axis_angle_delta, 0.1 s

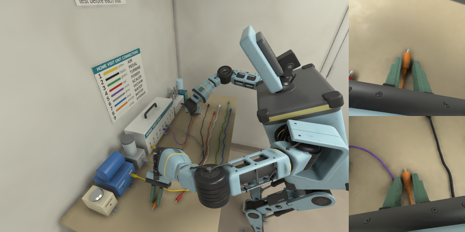R 579 -276 16, 2 -65 -76, -100 -3 0, 22. L 564 454 16, -1 65 -76, 100 2 0, 22. Base. Camera 283 758 729, 35 -75 -56, -93 -37 -9

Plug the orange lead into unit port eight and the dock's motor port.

right position: 0.0 0.0 -0.2; gripper: 0.0
left position: -0.1 0.0 -0.2; rotation: -0.54 0.84 0.04 0.1; gripper: 0.0
base: 0.0 0.0 0.0
